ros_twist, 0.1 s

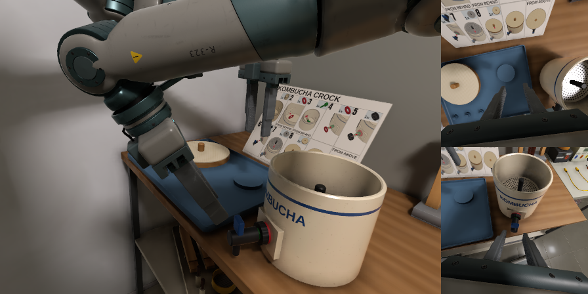R 407 92 128, 50 -23 -83, -42 -91 0, 45. L 661 222 186, 2 -1 -100, -13 -99 0, 48. Base. Camera 174 -165 355, 64 68 -35, 74 -67 6

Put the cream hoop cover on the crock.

right_twist: {linear: {x: 0.000, y: 0.000, z: 0.000}, angular: {x: 0.00, y: 0.00, z: 0.00}}
right_gripper: {position: 0.045}
left_twist: {linear: {x: 0.044, y: 0.220, z: -0.055}, angular: {x: 0.00, y: 0.00, z: 0.05}}
left_gripper: {position: 0.048}
cmd_vel: {linear: {x: 0.000, y: 0.000}, angular: {z: 0.00}}
